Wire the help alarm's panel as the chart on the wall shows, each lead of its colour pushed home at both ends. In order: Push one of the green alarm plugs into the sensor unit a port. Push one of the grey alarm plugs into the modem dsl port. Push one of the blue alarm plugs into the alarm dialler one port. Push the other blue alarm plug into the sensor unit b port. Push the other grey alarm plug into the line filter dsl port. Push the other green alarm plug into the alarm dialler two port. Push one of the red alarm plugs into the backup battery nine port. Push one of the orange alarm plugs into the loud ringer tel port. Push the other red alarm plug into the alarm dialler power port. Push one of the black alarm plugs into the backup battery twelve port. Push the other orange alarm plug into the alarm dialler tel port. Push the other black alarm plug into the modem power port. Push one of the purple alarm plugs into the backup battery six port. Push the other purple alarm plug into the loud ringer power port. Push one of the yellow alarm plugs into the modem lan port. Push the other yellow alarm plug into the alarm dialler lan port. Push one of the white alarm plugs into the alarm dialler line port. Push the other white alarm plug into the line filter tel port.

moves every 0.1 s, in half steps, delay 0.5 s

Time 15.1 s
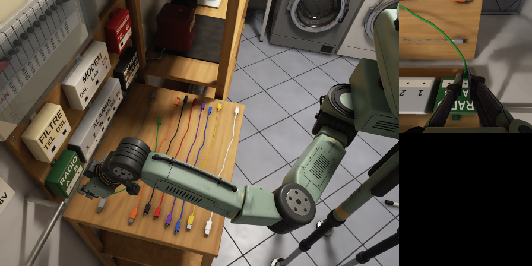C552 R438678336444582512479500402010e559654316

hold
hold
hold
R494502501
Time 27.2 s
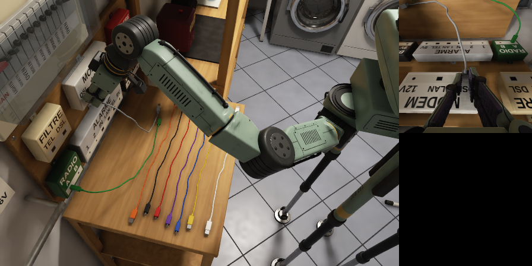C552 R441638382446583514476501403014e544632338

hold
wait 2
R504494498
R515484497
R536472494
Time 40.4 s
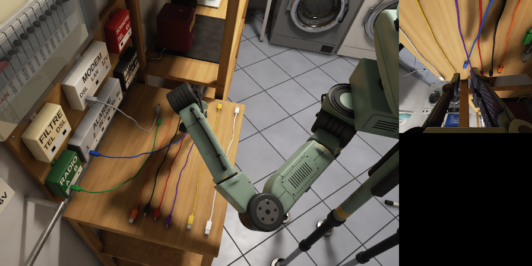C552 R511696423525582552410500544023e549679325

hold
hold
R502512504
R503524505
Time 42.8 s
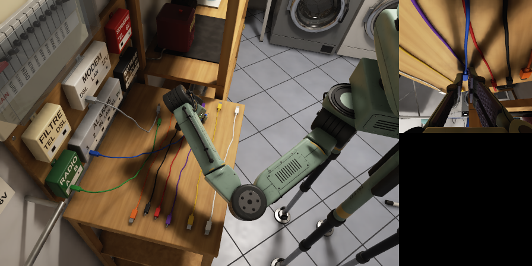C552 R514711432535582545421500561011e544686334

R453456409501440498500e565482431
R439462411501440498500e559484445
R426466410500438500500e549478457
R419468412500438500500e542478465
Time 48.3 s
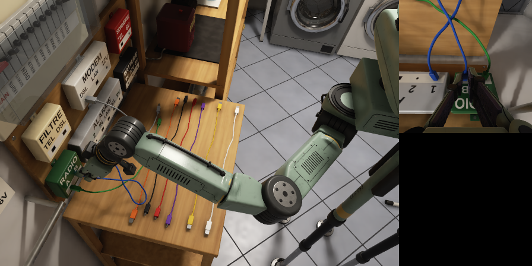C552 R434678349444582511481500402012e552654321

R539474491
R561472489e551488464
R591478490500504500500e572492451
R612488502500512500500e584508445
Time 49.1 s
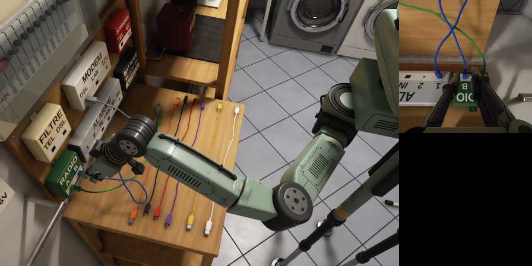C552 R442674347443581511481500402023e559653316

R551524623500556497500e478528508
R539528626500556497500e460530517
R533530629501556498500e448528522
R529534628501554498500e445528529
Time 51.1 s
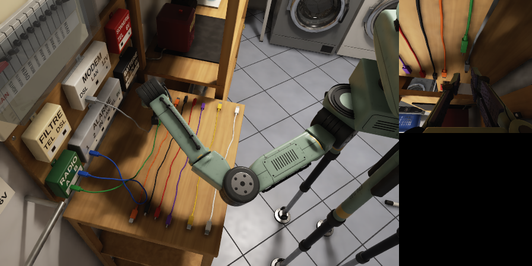C552 R473703436498582557400501496023e536675340

R497520503500514500500
R498532506500512500500
R499536507
R499528504499502502500
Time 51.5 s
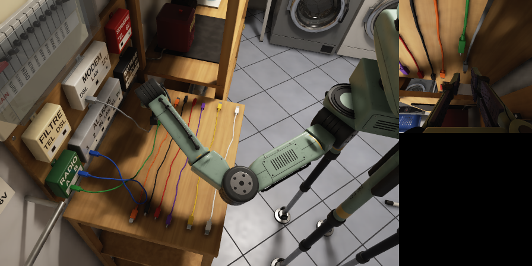C552 R472703437498582558400500497023e536675340

R499516502
R500508500
R500504500500500500477
R500500500
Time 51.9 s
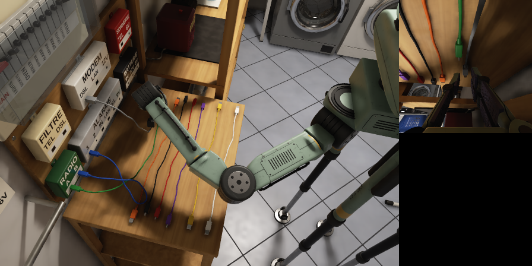C552 R472708437502582558400500504023e535678342

hold
hold
hold
hold
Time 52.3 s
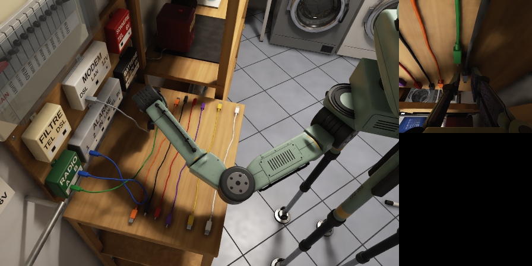C552 R472711438502582557400500504023e535680343

hold
hold
R501498498
R500490497
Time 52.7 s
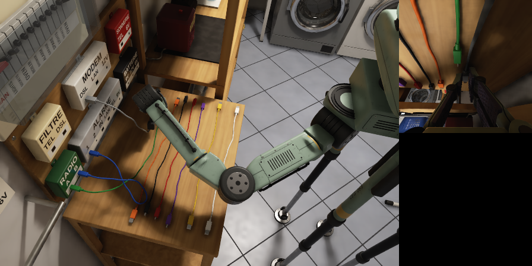C552 R472712438502582557400500504012e535680343

R498478493500498500500
R497460482501494506500e507472479
R494444466500488513500e518466463
R487434447498476527500
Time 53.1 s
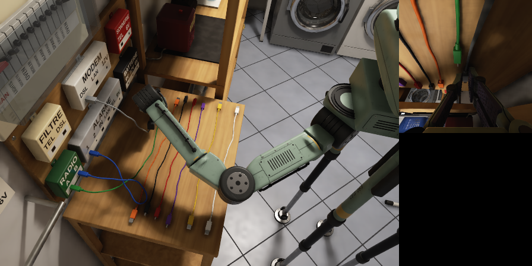C552 R472711438502582557400500504012e535680343

R481428429497466539500
R480428421494460545500
R478426417490458546500
R478426417486460545500e553448445
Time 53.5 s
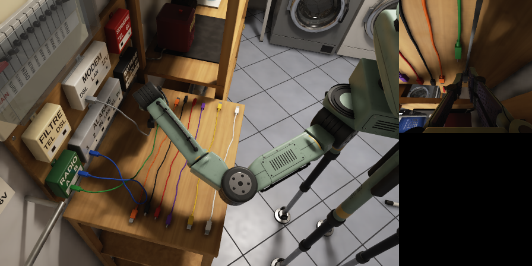C552 R471706435498582557400497501012e536677341

R476424416483460543500e550440456
R478422414480458543500e538442469
R478422414476456542500e527444483
R478420417472458540500e518436494
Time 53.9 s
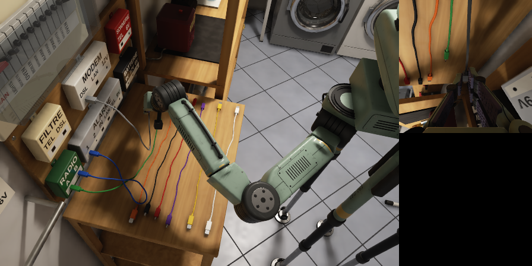C552 R467690420461578549408469477012e546671327

R479426415469458537500
R478424414466458534500
R478428414463456532500
R478432414460456529500e490432528
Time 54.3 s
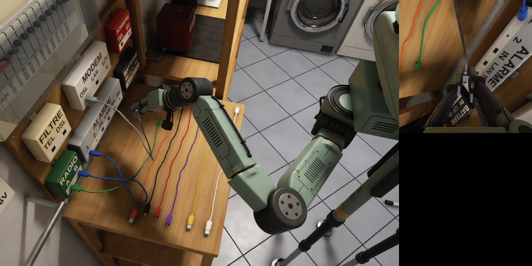C552 R462674402427564523433438459012e556660317

R476440416460456527500
R475452417458456522500
R473464420459458518500
R471476435463464513500e465496533
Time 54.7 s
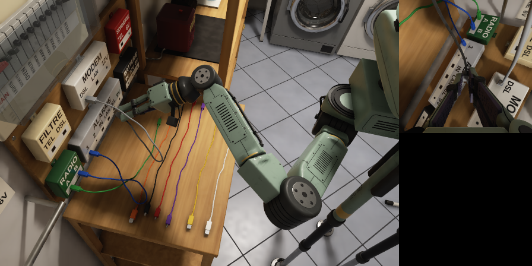C552 R458658384411543485465415460012e560647317

R470486449470472509500e463514529
R471498469479480503500
R476502485487488503500
R487500497
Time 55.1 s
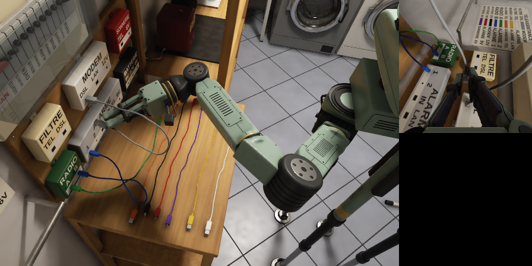C552 R454647368414520453490403477012e557635323

R496502499
hold
hold
hold
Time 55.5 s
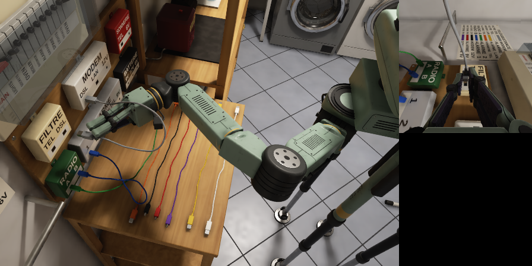C552 R447643357426501433500400499012e551635328

hold
hold
R490500502
R480500502
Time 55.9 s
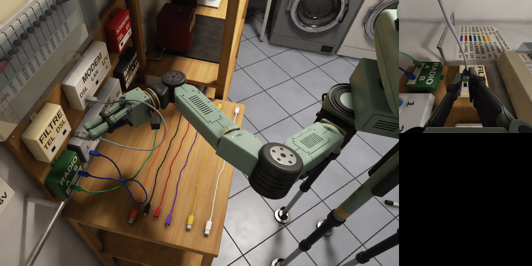C552 R446643357427500432500400500012e549636330

R476502504500498503500
R477502502
R482502503
R485500503
R486500504
R486500504
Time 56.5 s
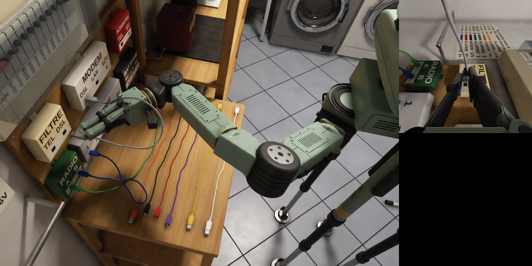C552 R443643357427500432500400500012e548636331

hold
R494500501
hold
hold
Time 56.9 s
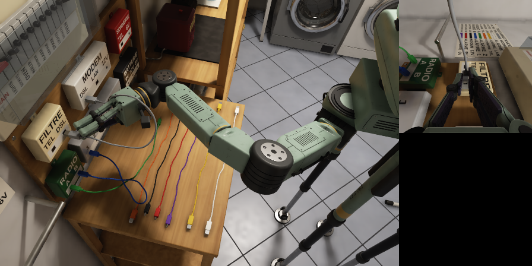C552 R439644358427499431501400500012e545638333

hold
R490500500
R487500497
R487502497
R484500497
R481500498
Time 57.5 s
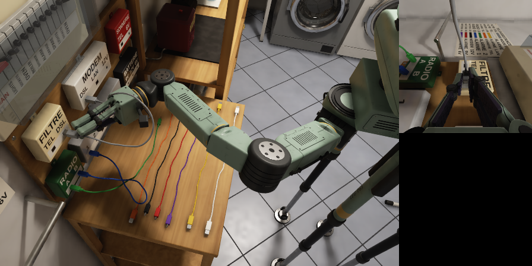C552 R439643358428499431501400500012e544638334

R480500499
R483502499
R482502500
hold
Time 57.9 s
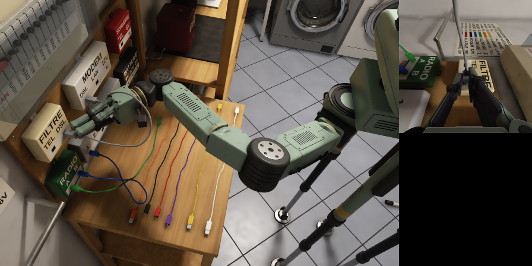C552 R438643358428499431501400500012e544638335

hold
R481502498
R483502499
R490502500e504494498
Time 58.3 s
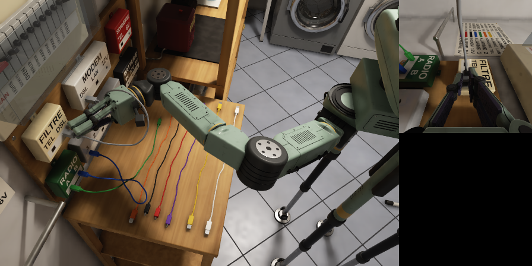C552 R436643358428499430501400500011e543639336

R496502502500504500511
R497502503500504500500
hold
R500500500
R503498500
R509500505
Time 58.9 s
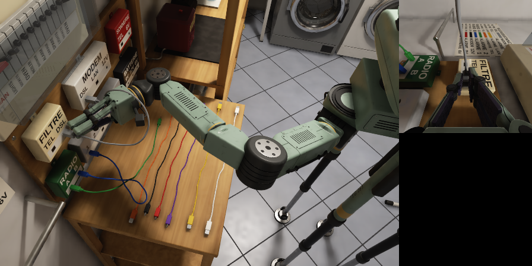C552 R436643358428499430501400500011e543638336

R520500514500500497500
R538500526
R559498538
R579498549503502500500e511484493
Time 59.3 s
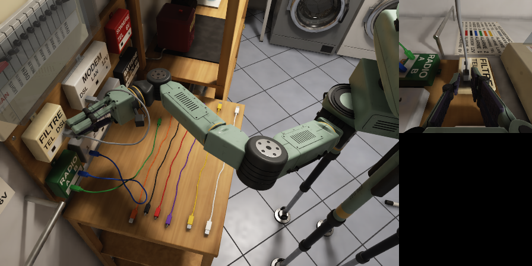C552 R436644359427499431501400500023e543638336

R595500555508508496500e518486484
R604504529522520492500e552498444
R607514503536532488500
R588528500542540483500
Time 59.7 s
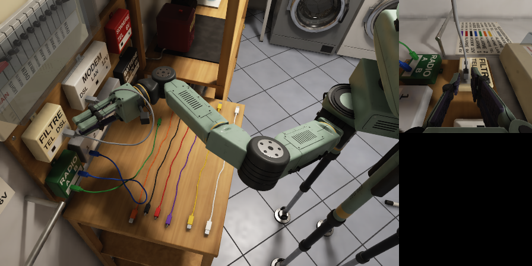C552 R440644362427500432500400500023e544637335

R566544518543544479500
R543558539542546475500
R532566550541546472500e546584457
R524574559540546468500e533578473
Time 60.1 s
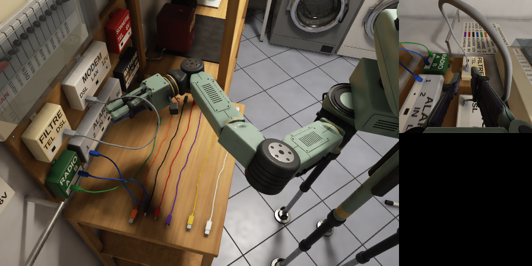C552 R459644371422507438497400493023e550635329

R520576563535546464500
R518578567532546461500
R515578567530546460500
R514578568527546458500
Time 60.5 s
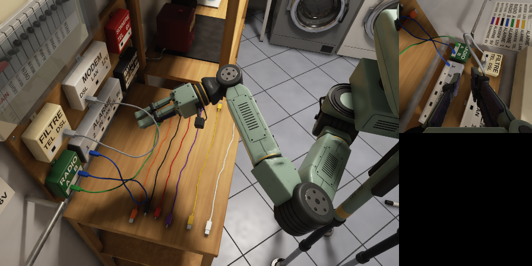C552 R474652374411534470476408467023e566649312

R511580571524548455500
R507578570520548454500
R501578568515546453500
R494574567510544454500e424514557
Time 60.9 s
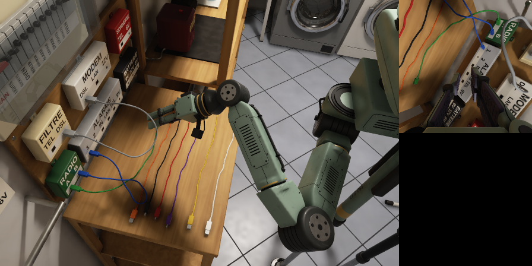C552 R479668387419558511443429459023e571665308

R485568568505544453500
R474558559502538460500
R468546551500528469500
R472528534500518482500
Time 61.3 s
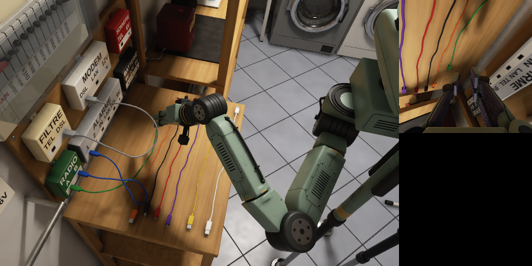C552 R481685402451575545413458474023e565677312

R479514519499510489500
R488506505
R496502502
hold
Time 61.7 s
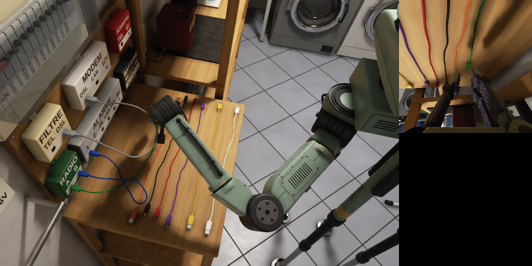C552 R478699415493582557401490502023e548679326

hold
hold
R499512504
R501524508
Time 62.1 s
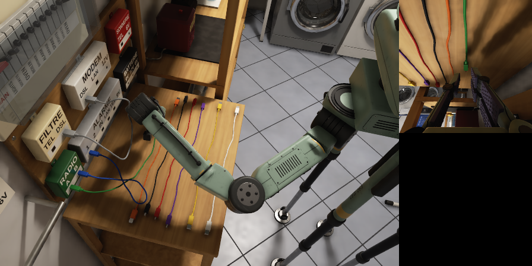C552 R474703420507582557401501512023e540679335

R500532510500502500500e500510503
R499534507
R500526503
R502518501
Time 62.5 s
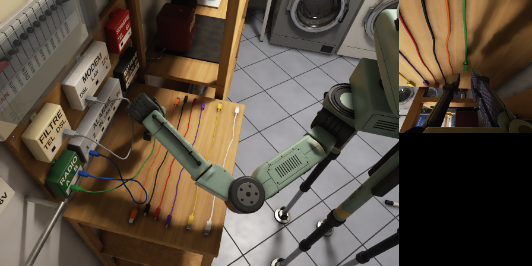C552 R474703420507582557401500511023e540679335

R500508500
R500502500500500500477
hold
hold
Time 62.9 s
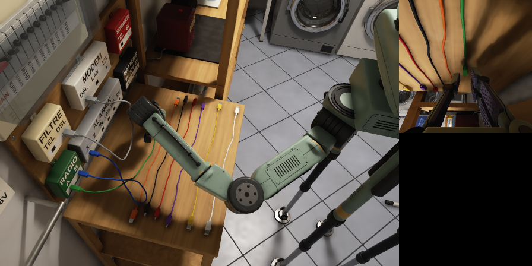C552 R473709422507582557401500512023e540681336

hold
hold
hold
hold
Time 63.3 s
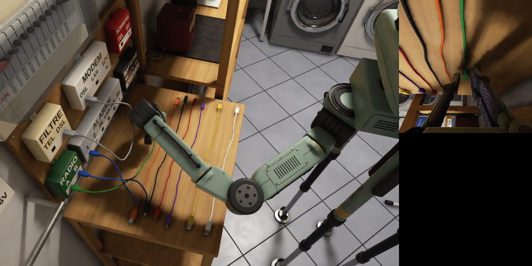C552 R474711422507582557401500512023e541683336

hold
hold
R501490498
R501476496
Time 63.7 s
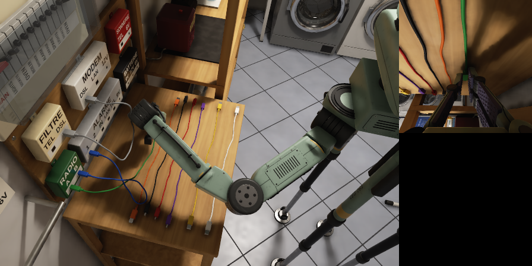C552 R474712422507582557401500512011e541683336

R498452493
R496432489500498500500e495462496
R498410480500488500500e501450486
R500394469500476500500e512442473
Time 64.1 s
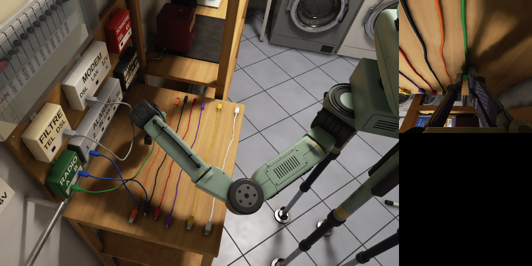C552 R474712422507582557401500512011e541683336

R504392449500458500500e531444453
R508402431500444500500e551452438
R508408421502434501500e563454433
R508412418500434500500e565446440
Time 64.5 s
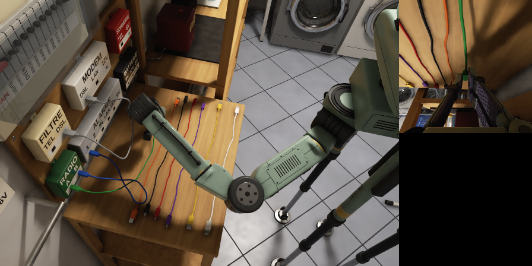C552 R473705421507582557401500512011e540678336

R508422418501434498500e562444450
R508424418501434498500e564438457
R509424417500434500500
R509426420500434500500
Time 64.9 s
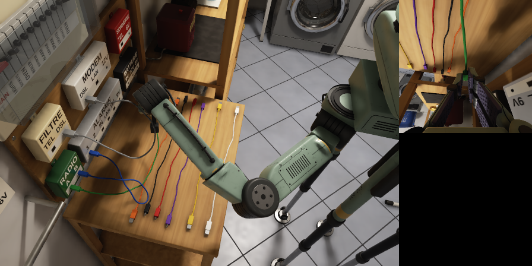C552 R474681411490582556401500483010e546667326

R507430420500434500500
R500438422500436500500e546426494
R478464435500444500500
R455500457500456500500
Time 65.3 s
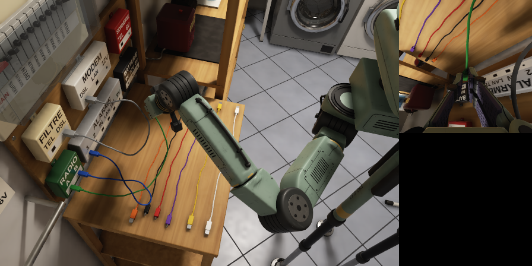C552 R476663393464582545421500438011e560654315

R435548485498474499500
R427584504e456530516
R428600515e454542514
R432600516e457548514
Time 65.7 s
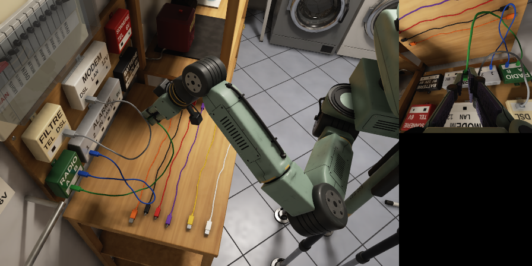C552 R477649376447582524459500409011e571640311

R440588516e462542515
R453572513e471534513
R470548509e484522507
R482530506
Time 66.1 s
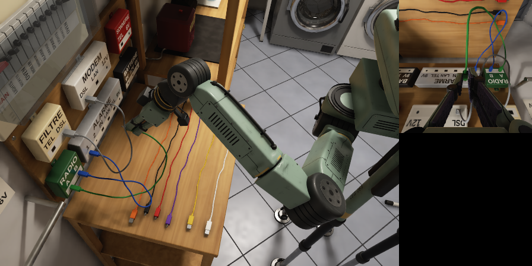C552 R465656371444582512479500402011e566639314

R492514504
hold
hold
R500500500
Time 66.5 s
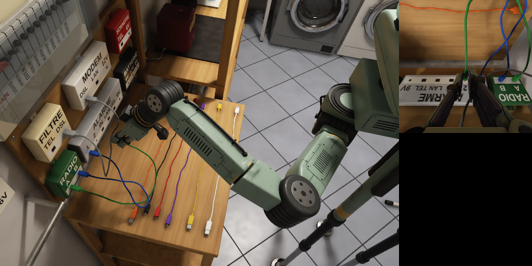C552 R452674374444582512479500402011e558647317

hold
hold
hold
hold
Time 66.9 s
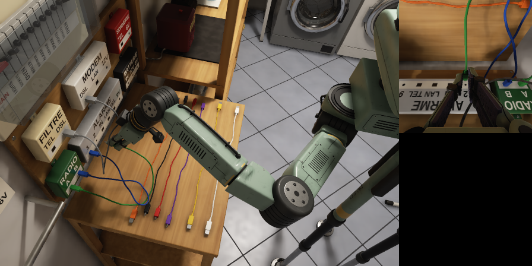C552 R450678375444582512479500402011e557649318

R492500501500498500500
R483500502
R479502503500498500500
R479502503502498501500
R482500503
R483500504
R485500503
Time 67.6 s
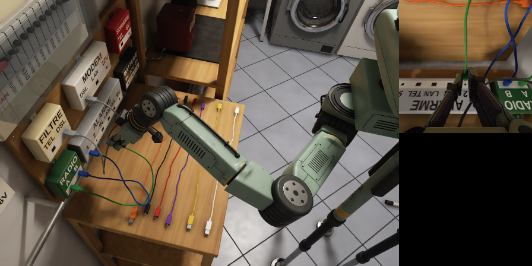C552 R449678375444582511479500402011e556649319

R487500503
R487500503
R487504503
R485504503
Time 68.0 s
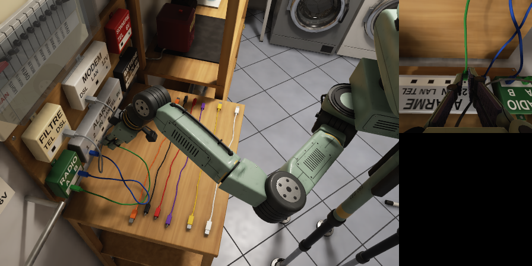C552 R445678376444582512480500402011e553650321

R487506503
R485506503
R482506503
R479506503
